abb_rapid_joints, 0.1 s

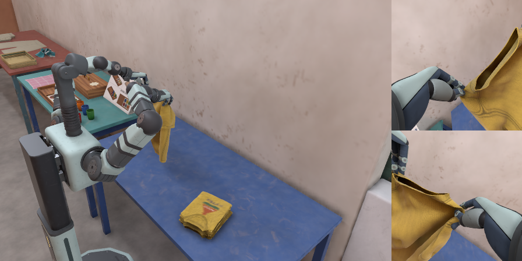R joints 148 33 81 113 65 2 1, 487 -46 469, 32 35 -88, 94 0 34, 0, tips 17 59 94, 17 71 108, 4 31 101, -11 56 102. L joints 152 41 74 107 68 -3 -17, 511 142 479, 33 -20 -92, -94 0 -34, 0, tips 12 -35 104, 18 -42 105, 3 -39 105, -10 -38 102. Torso joints 735. Base. Camera -313 -1222 1151, 56 65 -51, 76 -64 2
T_ROB_R: MoveAbsJ [147.8,33.1,80.8,112.6,65.3,1.5,1.0], vmax, fine, tool0;
T_ROB_R: g_MoveTo 0.0;
T_ROB_R: Set_thumb [17.3,58.6,94.0];
T_ROB_R: Set_index [17.0,71.2,107.9];
T_ROB_R: Set_middle [4.3,31.1,100.8];
T_ROB_R: Set_ring [-10.8,56.3,101.8];
T_ROB_L: MoveAbsJ [152.0,40.7,73.6,107.4,67.7,-2.9,-17.0], vmax, fine, tool0;
T_ROB_L: g_MoveTo 0.0;
T_ROB_L: Set_thumb [11.7,-34.9,104.4];
T_ROB_L: Set_index [18.3,-41.9,105.4];
T_ROB_L: Set_middle [2.8,-39.3,104.9];
T_ROB_L: Set_ring [-10.5,-38.2,101.9];
Set_torso [734.6];
Set_base [0.0,0.0,0.0];

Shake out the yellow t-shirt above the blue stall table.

T_ROB_R: Set_thumb [17.2,70.5,83.7];
T_ROB_R: Set_index [17.3,58.4,107.7];
T_ROB_R: Set_middle [5.0,26.6,97.9];
T_ROB_R: Set_ring [-10.5,57.2,102.5];
T_ROB_L: Set_thumb [19.0,-74.6,77.4];
T_ROB_L: Set_index [14.3,-15.0,89.2];
T_ROB_L: Set_middle [5.2,-27.2,97.4];
T_ROB_L: Set_ring [-10.3,-37.6,102.6];
Set_base [-0.1,-0.1,0.0];
